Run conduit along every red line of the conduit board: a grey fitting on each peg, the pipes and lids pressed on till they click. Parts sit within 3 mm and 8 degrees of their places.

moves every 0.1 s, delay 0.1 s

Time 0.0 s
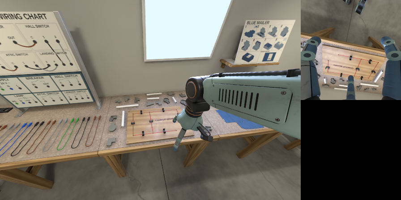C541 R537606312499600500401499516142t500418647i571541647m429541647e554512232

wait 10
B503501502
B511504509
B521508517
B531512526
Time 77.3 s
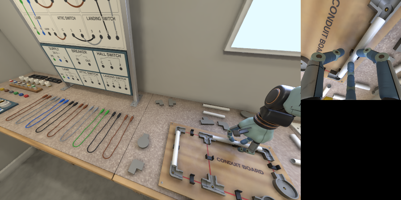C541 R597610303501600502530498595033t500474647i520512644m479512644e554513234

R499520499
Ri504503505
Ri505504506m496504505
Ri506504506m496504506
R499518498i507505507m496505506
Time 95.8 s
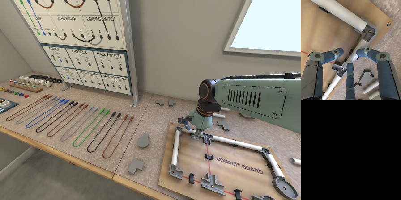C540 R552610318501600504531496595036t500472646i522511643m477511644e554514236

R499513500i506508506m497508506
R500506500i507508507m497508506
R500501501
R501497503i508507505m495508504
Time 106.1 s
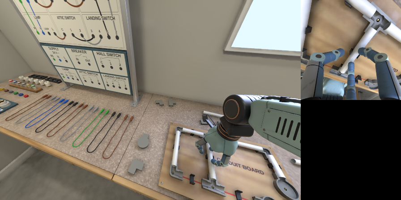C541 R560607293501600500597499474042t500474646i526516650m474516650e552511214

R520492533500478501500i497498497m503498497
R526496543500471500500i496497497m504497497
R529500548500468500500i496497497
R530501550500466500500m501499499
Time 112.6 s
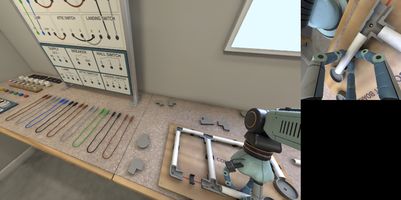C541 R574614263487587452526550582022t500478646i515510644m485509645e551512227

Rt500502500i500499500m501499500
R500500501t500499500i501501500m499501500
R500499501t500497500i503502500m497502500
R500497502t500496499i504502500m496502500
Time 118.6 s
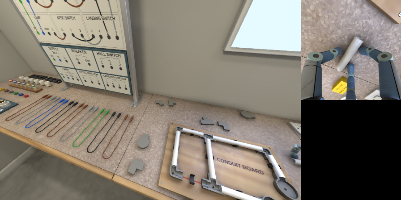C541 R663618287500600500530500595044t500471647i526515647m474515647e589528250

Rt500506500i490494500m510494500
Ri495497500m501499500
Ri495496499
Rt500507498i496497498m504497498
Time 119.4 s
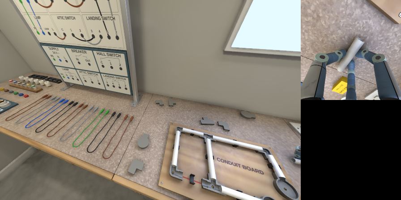C541 R663618287500600500530500595022t500480647i515511646m485511646e589528250

R475469498497500501500i497494498m502494498
R458471497495500502500i496495498m503494498
R447482495494500502500
R442493495493500503500
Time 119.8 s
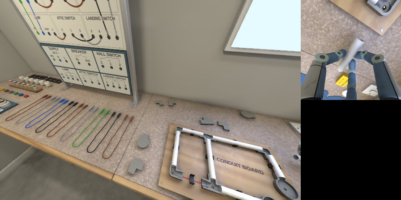C541 R650605286499600495530505595019t500479647i512510645m489510645e575520246

R439498495493500503500
R439500495493500503500
R439500495492500503500
R440501495492500503500
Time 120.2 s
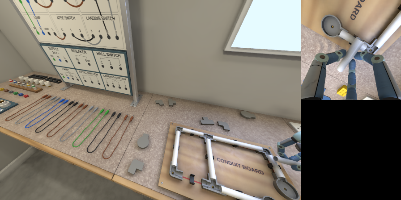C541 R624604283496599485530516594018t500479647i511510644m489510645e561515239

R439501495493500503500
R439500495493500503500
R440500495493500504500
R440501495493501504500
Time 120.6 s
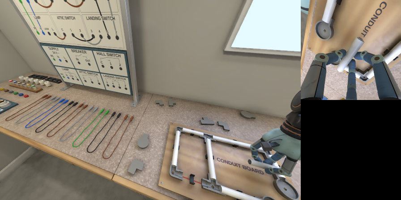C541 R597604280493596474529527592018t500479647i511510644m489510645e552512231

R440501495493501503500
R439500495493500503500
R439500495493500504500
R439501495493501504500i499494498
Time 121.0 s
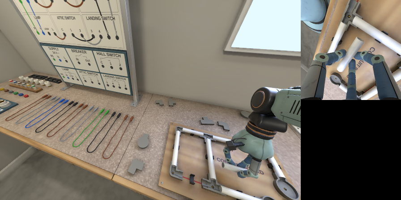C541 R570605278490593464528538588018t500479647i511510644m489510645e551511224

R440502496493501503500
R442503496493500503500
R453507497494500503500
R467511498496501503500
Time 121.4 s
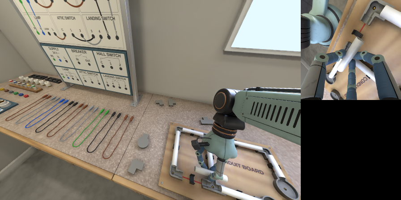C541 R545605275487588454526547584018t500479647i511510644m489510645e554512226

R483508499
hold
hold
hold
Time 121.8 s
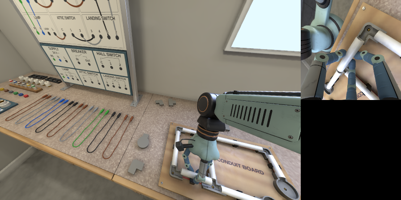C541 R539608275485587452526550583018t500479647i511510644m489510645e554512228

hold
hold
R499501500
hold
hold
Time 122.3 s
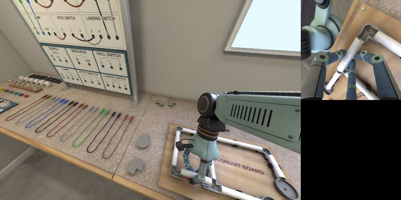C541 R539608275485587452526550583018t500479647i511510644m489510645e554512228

hold
R498504499499499499500
R497509498
R498510499500500499500
R499510499
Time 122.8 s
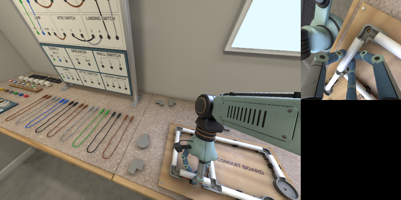C541 R538610274486587452526550582017t500479648i511510644m490509643e554512230

R498511498i498495499m499497501
R498512497m500497501
hold
hold
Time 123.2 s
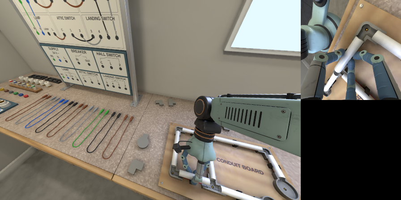C541 R538612275487587452527549583015t500476648i510507643m492505639e554513230

hold
R498504496499500500500t500507498i499499500m500500502
R498500496t500501500i499500500m501500500
R498499497t500497500i502501500m498500500
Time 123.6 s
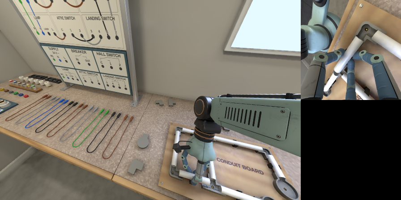C541 R538611275487587452527550583016t500476648i510508643m491506640e554512230

R499498499500500500500t500495500i504501500m496500500
R501491504504500499500t500494499i509503501m490503503
R502484507509500498500t500497498i511504502m487506505
R500486497516500496500t500500498i509504502m490506505
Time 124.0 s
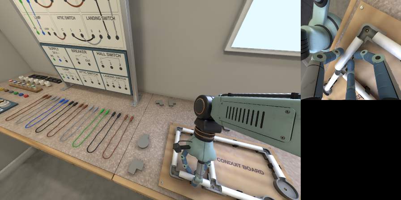C541 R538609276488589456527546585027t500471648i516510644m486508641e554512225

R497493486522500494500t500502499i506503502m494504504
R495499480525500493500m497502503
R495504481524500493500m498501501
R497508489517500496500
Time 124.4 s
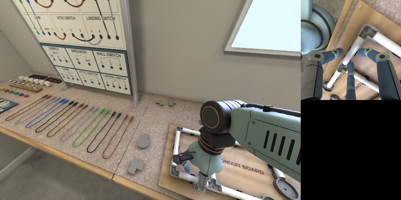C541 R537607271497599487530513594038t500472647i523513646m477513646e564512199

R499511497509500498500
R500512500504500499500
R500512499i501501501m499501501
R500514499i502502502
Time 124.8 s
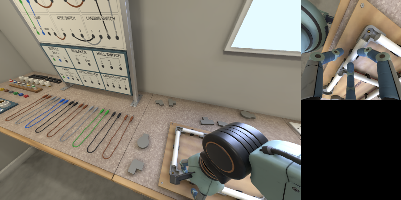C541 R536610270500600501530499595037t500472647i523512645m477512645e568514195

R500517499i502503503m499503503
R500517498i502504504m499504504
Rm499505505
Ri503506505m498506505
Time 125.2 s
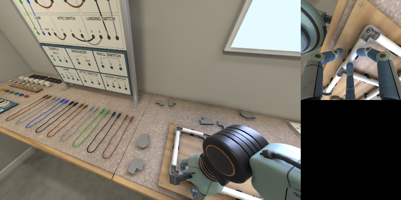C541 R536610270500600503530498595037t500472647i523511643m477511643e568514195

Ri503506506m498507506
R500516498i503507506
R500511498i503508506m497508506
R500506498i504508506
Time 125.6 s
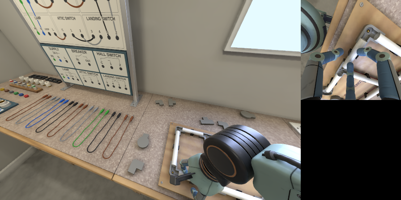C541 R537609270500600502530498595037t500472647i523512646m478512646e568514194

R500501499i504508505m496508505
R499496500498499500500i505508504m495508504
R492492504498496500500
R482490507499492500500i502502500m498501500
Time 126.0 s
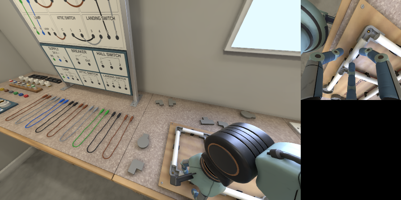C541 R535607270500600501528499596046t500472647i526519650m474519650e569514195

R468493510499487500500i498496497m502496497
R457496513499483500500i497494497m502494497
R452499515500481500500i498495497m502496497
R451501516500480501500
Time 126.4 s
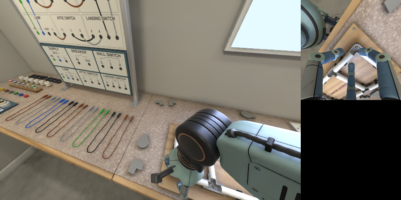C541 R518605275501600500505500600040t500472647i524514648m476514647e569513211

R450501515500480501500
R450501515500480501500
R451501516500480501500
R454501515500482501500
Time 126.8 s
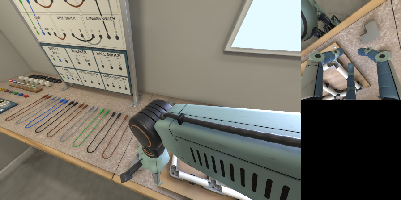C541 R496605282501600500474500597039t500472647i524513647m476514647e558512229

R462501512500485501500
R473501508500489501500
R485501505500494501500
hold
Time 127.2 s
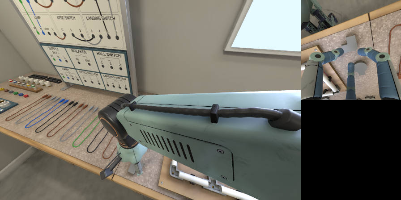C541 R484605285500600500458500591039t500472647i524513647m476514647e550514236

R500500500
R501500499500500500500
R500502499t500495500i505503500m495503500
R500509499t500493500i507504500m493503500
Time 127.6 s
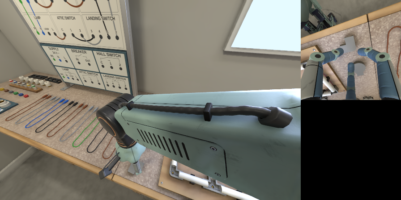C541 R483606285500600500458500591041t500471647i524514647m476514647e549514236

R500517498500501500500m494503500
R500523498500502500500
R500526498i501501500
R500521499
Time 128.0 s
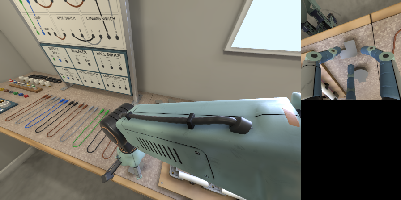C541 R483615284500600500460500591054t500465647i530517647m470517647e547515239

R501513499
R501506499
R500502500
hold
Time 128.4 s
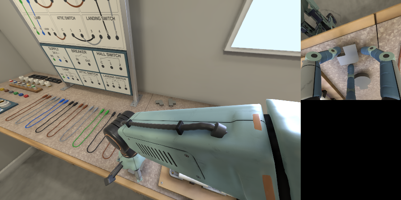C541 R483618284500600500460500591054t500465647i530518646m470517646e546515239

hold
Rt500512500i490494500m510494500
hold
Rt500513500i490494500m510494500
Rt500506500m505497500
Rt500502499i499499499m501499499
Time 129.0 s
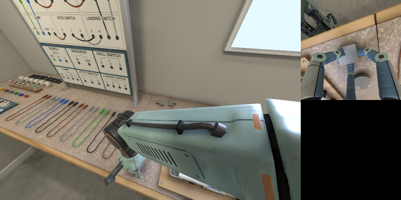C541 R483618284500600500460500591034t500476648i522513647m478513647e546515239

Rt500505497i494497497m506496497
Rt500509496i490494495m511494495
Rt500511496i488493495m513493495
R502494500500497500500m512493495
R506482499500493500500
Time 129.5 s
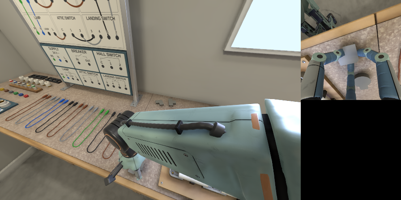C541 R484618284500600500459501591032t500477646i521512646m480512646e546515239

R515475498500482500500
R527476495500468500500
R534482493500459500500
R536488493500455500500
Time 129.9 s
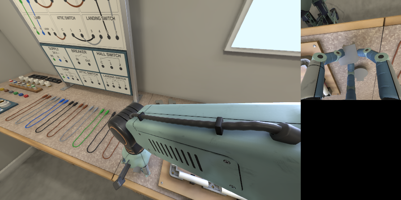C541 R492609283500600500430500571032t500477646i521512646m480512646e557513230

R536493493499454499500
R537496493499454499500
R537497493500455499500
R536498493500455499500
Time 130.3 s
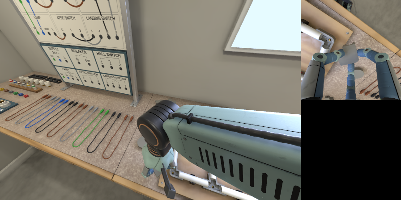C541 R508606280499600500400499510032t500477646i521512646m480512646e565512218

R531501494500460499500
R524505496500469499500
R515506497500480499500
R507503499
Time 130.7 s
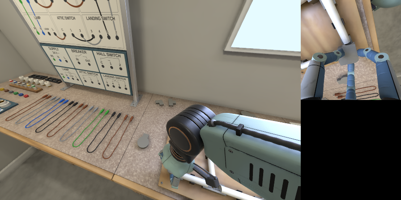C541 R521607277500600500409500458031t500477646i521512646m480512646e567512210

R502500500500498499500
hold
hold
R499505501
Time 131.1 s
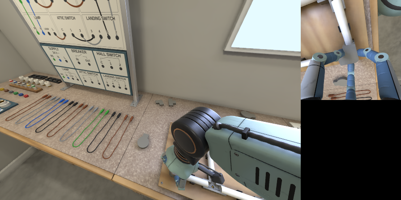C541 R522607277500600500411501454031t500477646i521512646m480512646e568512210

R499509502
R500509502
R500506500500501501500
R500505500
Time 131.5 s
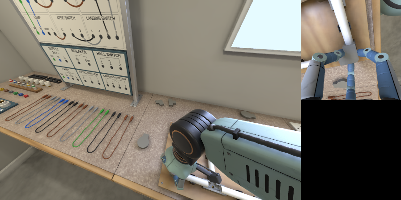C541 R522610278500600500411500454031t500477646i521512646m480512646e566512212

R500505500500500500500
hold
hold
R500501500t500507498i491495497m508494497
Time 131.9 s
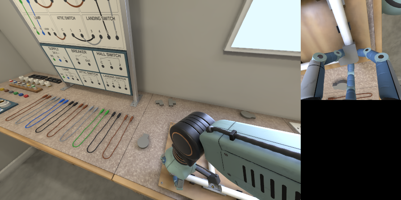C541 R522611278500600500411500455031t500477646i521512646m480512646e566512212

R500500500t500502499i497498499m503498499
R500498500t500499500i501500500m499501500
R500495500t500497500i503502500m497502500
R500489500t500495500i504503500m496502500
R502484501t500493500i505503500m495503500
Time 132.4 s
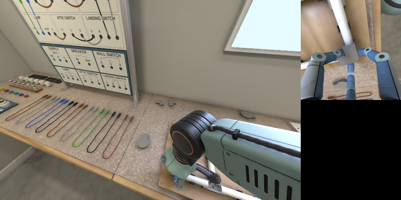C541 R522609278500600500411500455038t500474647i524514646m477514646e567512211

R511490506501500497500i503502500m496502500
R518500510503499494500t500497500m498501500
R513507507502499495500
R505509502
